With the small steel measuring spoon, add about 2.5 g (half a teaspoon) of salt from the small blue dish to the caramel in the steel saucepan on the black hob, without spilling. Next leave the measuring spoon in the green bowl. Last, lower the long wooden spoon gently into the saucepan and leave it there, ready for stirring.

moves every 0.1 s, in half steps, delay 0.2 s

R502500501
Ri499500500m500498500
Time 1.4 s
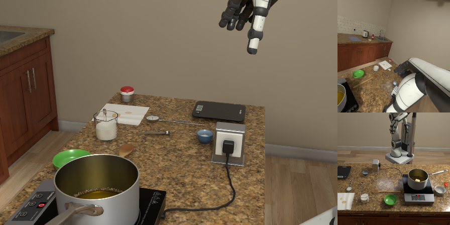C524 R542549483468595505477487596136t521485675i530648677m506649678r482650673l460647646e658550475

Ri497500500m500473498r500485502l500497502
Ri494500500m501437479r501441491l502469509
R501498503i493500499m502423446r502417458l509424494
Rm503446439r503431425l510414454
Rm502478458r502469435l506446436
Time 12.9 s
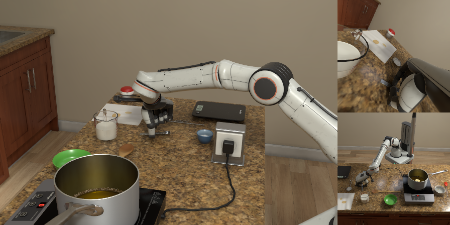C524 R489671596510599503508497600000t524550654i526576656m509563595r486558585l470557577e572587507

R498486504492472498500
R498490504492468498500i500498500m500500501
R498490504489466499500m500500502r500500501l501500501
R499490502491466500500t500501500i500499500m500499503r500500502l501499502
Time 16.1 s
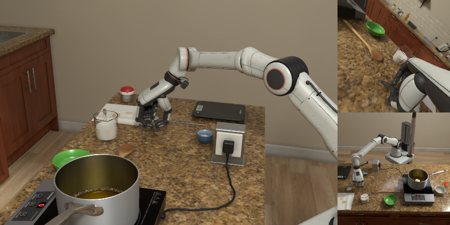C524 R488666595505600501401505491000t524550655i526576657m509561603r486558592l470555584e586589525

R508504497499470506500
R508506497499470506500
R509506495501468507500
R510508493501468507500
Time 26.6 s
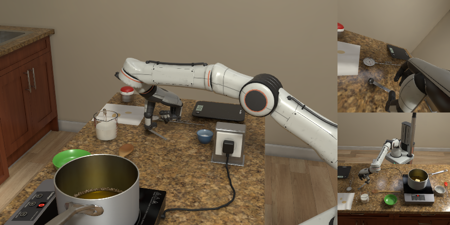C524 R495661589499600510575494566019t524538655i524595657m509562605r486557594l469555584e566595506

R500528504501496503500
R502518501
R503508499
R503502499
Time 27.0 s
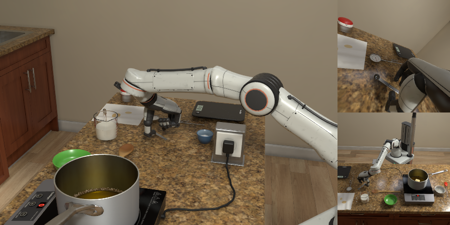C524 R494669591498600509570495572019t524538655i524595657m509562605r486557594l469555584e566595507

hold
hold
hold
R502500501
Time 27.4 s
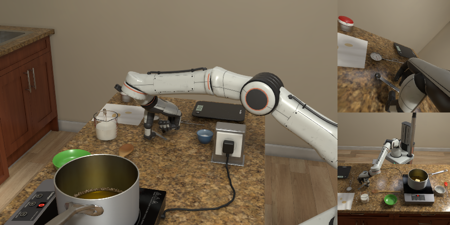C524 R494671591497599510569495572019t524538655i524595657m509562605r486557594l469555584e566595507

R499504502
R499508502
R501508503
R502508501
R503508499
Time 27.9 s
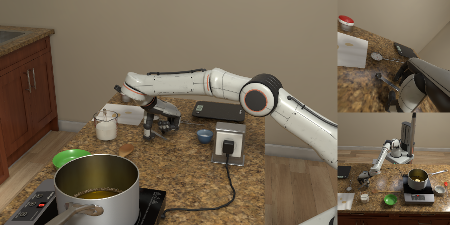C524 R493672591497600510570495572019t524538655i524595657m509562605r486557594l469555584e565596507

R503508499
R503496499
hold
hold
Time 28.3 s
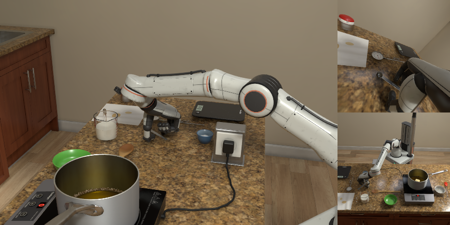C524 R493673591497599510570495572019t524538654i524595657m509562605r486557594l469555584e565596507

hold
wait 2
Rt501506500i501494499
hold
hold
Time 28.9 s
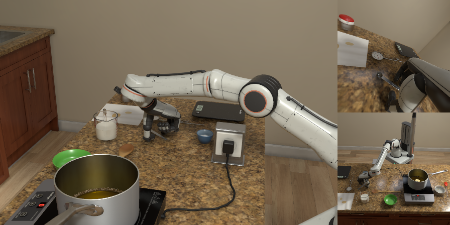C524 R493673591497599510570495572018t524539654i524594657m509562605r486557594l469555584e565596507

Ri501495500
hold
Rt499501500i500496500
Rt499503500i500495500
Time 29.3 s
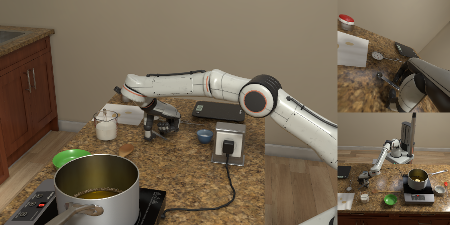C524 R493673591497599510570495572009t525544654i526587656m509561605r486557594l469555584e565596507

Rt500503500
Rt500504500i500495500
Rt500504500i500495500
Rt500504500i501495500
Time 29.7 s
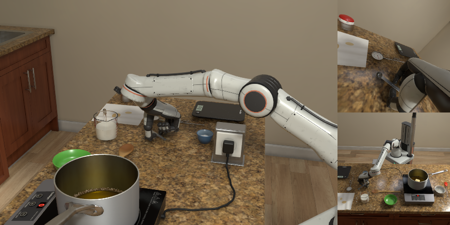C524 R493673591497599510570495572004t524547655i526583657m509561605r486557594l469555584e565596507

Rt500504500i501495500
Rt500504500i501495500
Rt500500499i500499499
R503500499t500501499i500498498m500500497r500501497l501500498
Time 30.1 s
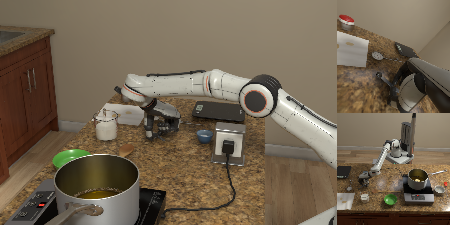C524 R493673591497599510570495572000t524551655i526578658m509561605r486557594l469555584e565596507

R503502499m500500495r500500496l501501496
Rt500503499i500497499r500500496
Rm500500495r500500496l501501496
Rm500500496r500501496l500501497
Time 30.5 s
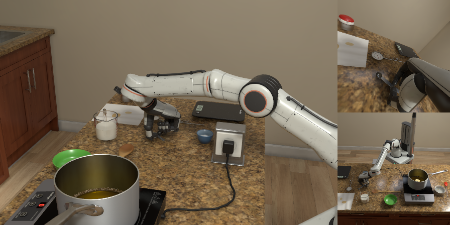C524 R493673591497599510570495572000t524551654i526578656m509562601r486557590l470556582e565596507

Rl500501497
Rm500501498r499501498
hold
hold
R503498499t501503499i501496498m500500499r500501498l500500499
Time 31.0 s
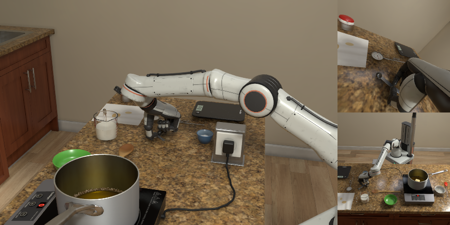C524 R493673591497599510570495572000t524552654i526577656m509563596r486558586l469558577e565596507

R503496499m500500498l500500498
R504490500500498500500r500502498
R504482500501498498500i500497499
R509470500500496496500m500500499
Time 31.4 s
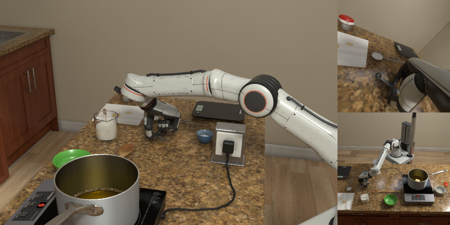C524 R493672591497600510569495572000t525552654i527577656m509563594r486559584l469558576e566596507

R515464500498490495500
R523454502497484492500
R530448503495480487500
R537450502493476481500
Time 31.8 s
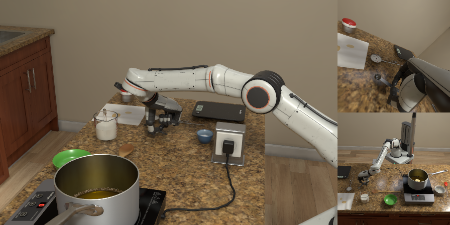C524 R496665591501600508563493577000t524552654i526576657m509563593r486560583l469558575e568591506

R544454500492474479500
R548458500492474479500
R549464498492474479500
R550472497491474476500
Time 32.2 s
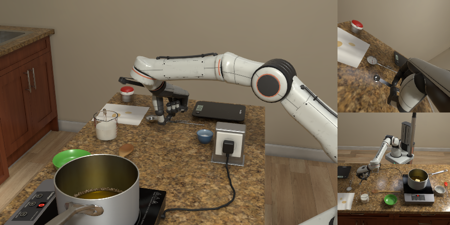C524 R504656592513599504548490587000t524552654i526576657m509563593r486560583l469558575e572584505

R552478497489474475500
R552480497489474477500
R552482497489474477500
R549482498490474478500
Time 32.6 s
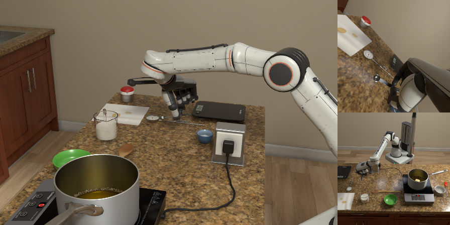C524 R517650591532595501524491597000t524552654i526576657m509563593r486560583l469558575e581574502

R547484498490474478500
R547484498489474477500
R547484498489474477500
R547486498490474480500
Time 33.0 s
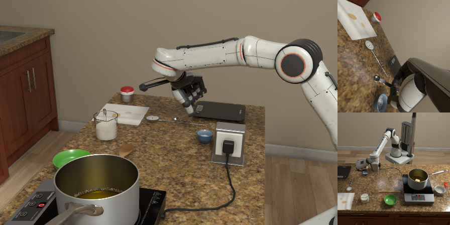C524 R528646591547588502503497600000t525552654i526576657m509563593r486560583l469558575e587568500

R546488497490472480500
R544490496488472479500
R542492495488474479500
R541496497488474479500
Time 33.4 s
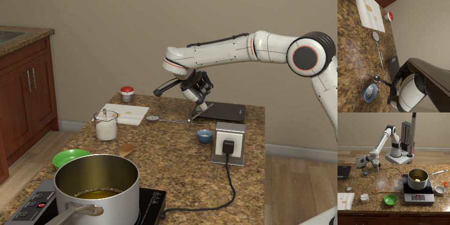C524 R539644590561579506481507598000t525552654i526576657m509563593r486560583l469558575e593563497

R537500497489476482500
R531502495490480484500
R524504496492484488500
R517502497495488491500
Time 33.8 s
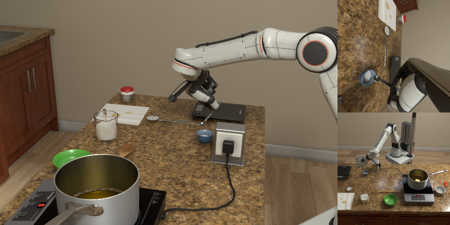C524 R547643590570570512465519592000t525552654i526576657m509563593r486560583l469558575e597560495

R512502499495494496500
R507500499498498499500
hold
R503498499500500500500
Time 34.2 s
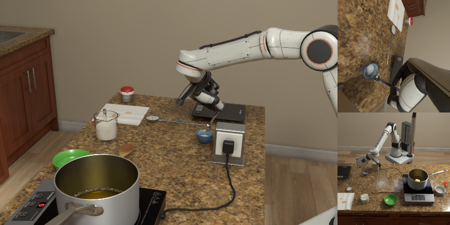C524 R549644590573567514461524589000t525552654i526576657m509563593r486560583l469558575e599559495

hold
hold
R501500498503502497500
R499502497508504493500
R495506497512506484500
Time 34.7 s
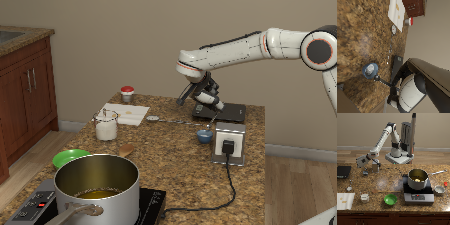C524 R549644590573567514461524589000t525552654i526576657m509563593r486560583l469558575e598559495

R490508498515508476500
R491514496515510476500
R491518496514508480500
R495522497511506485500
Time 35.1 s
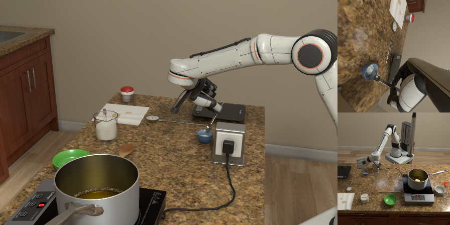C524 R548645590581556516469519593000t525552654i526576657m509563593r486560583l469558575e589565497

R499524497504502491500
R501524498501500494500
R498524499
R495518497501500503500
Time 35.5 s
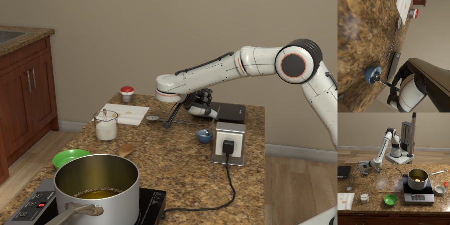C524 R547649589587547516474516595000t525552654i526576657m509563593r486560583l469558575e584569499

R495512497498500508500
R493506497497500512500
R492502498496500518500
R498500499497500525500
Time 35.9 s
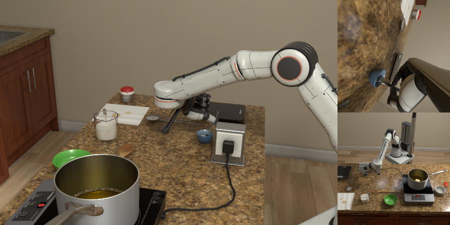C524 R545654589586548516474516595000t524552654i526576657m509563593r486560583l469558575e583571499

R507500499495500531500
R513502501493500534500
R516502503494500537500
R521502503494500537500
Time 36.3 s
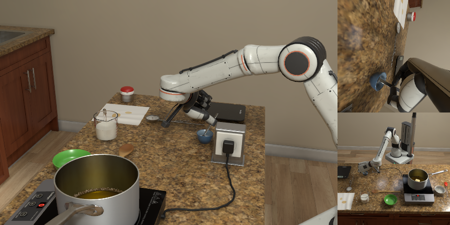C524 R544655589577562514471515595000t524552654i526576657m509563593r486560583l469558575e588567498

R521500503492500536500
R521500503492500536500
R521500503494500537500
R523496502494500537500
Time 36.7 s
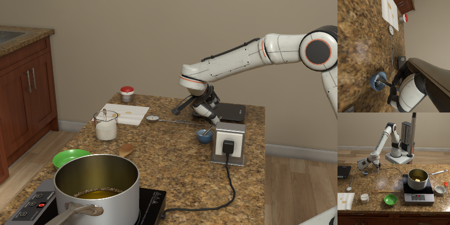C524 R546658589558581510468512594000t524552654i526576657m509563593r486560583l469558575e600559495

R525492503493500534500
R524492505493500534500
R521494503493500534500
R517498501495500531500
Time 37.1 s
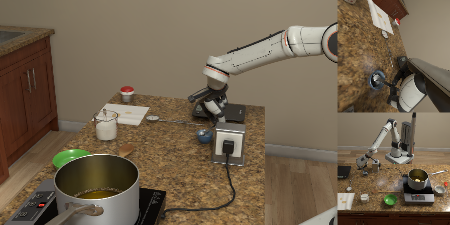C524 R549658590532595505465507593000t524552654i526576657m509563593r486560583l469558575e614552490

R515500500496500527500
R511500501497500521500
R506498501499502513500
hold
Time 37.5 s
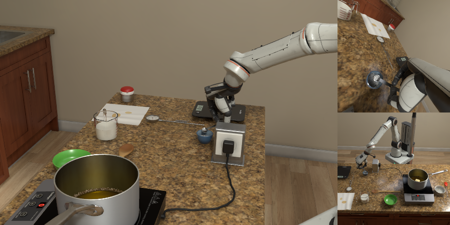C524 R551658590511599501463503593000t524552654i526576657m509563593r486560583l469558575e620550486

R503498499499500502500
hold
hold
hold
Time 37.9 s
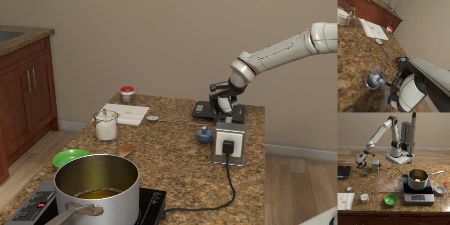C524 R552658590507600500464502593000t524552654i526576657m509563593r486560583l469558575e621550486

hold
R501500498
R499500497
hold
hold
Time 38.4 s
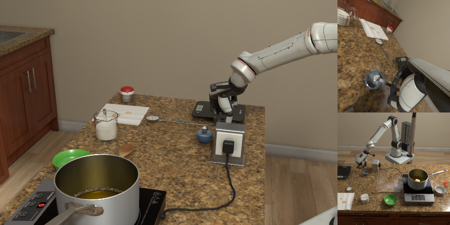C524 R551658590507600500464502593000t524552654i526576657m509563593r486560583l469558575e621550486

hold
R503498497501504498500
R503498495500508496500
R502496490502512492500
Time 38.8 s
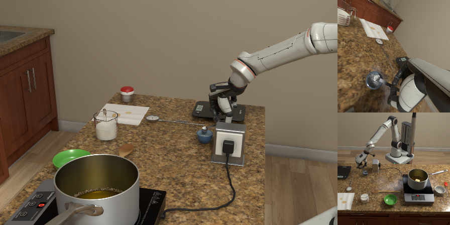C524 R551658590508600500465502594000t524552654i526576657m509563593r486560583l469558575e621550486

R505494489503518488500
R504494486502522486500
R502494486501524483500
R502494486503524484500
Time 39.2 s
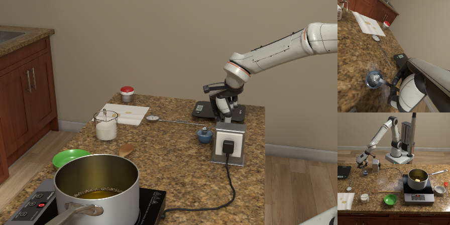C524 R552658588515599500478503597000t524552654i526576657m509563593r486560583l469558575e619550486

R501494487503524484500
R501494487503524484500
R500496487501524483500
R499496484501522483500
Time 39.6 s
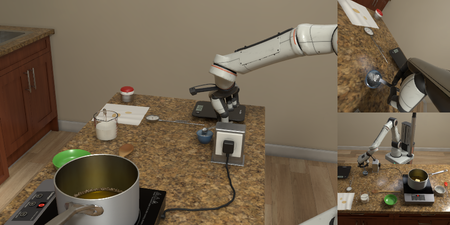C524 R553657585526596499497502600000t524552654i526576657m509563593r486560583l469558575e613552488

R498496486501522483500
R498496486501524483500
R498498486501524483500
R497498488501522483500
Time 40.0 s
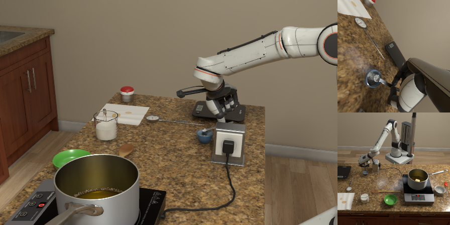C524 R553655582537593495515500599000t524552654i526576657m509563593r486560583l469558575e605556492

R496496489499520482500
R494496493497514479500
R493496497497508474500
R492496498494504471500
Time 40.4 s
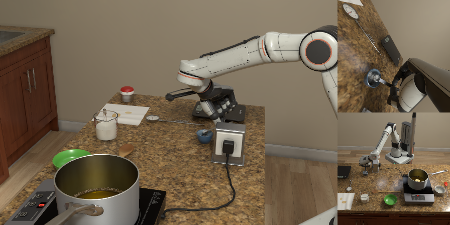C524 R552655580546588490528497596000t524552654i526576657m509563593r486560583l469558575e598560495

R491496500493502468500
R490496502492500470500
R490498502492500470500
R492498503492500470500
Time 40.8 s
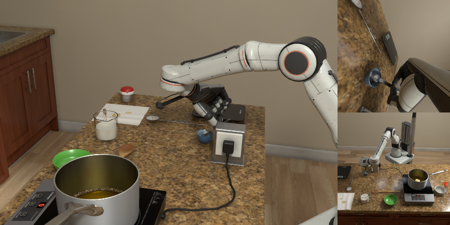C524 R550653579565574485529494595000t524552654i526576657m509563593r486560583l469558575e585571501

R491502500491500472500
R491508500492500474500
R492512503493500477500
R495512502
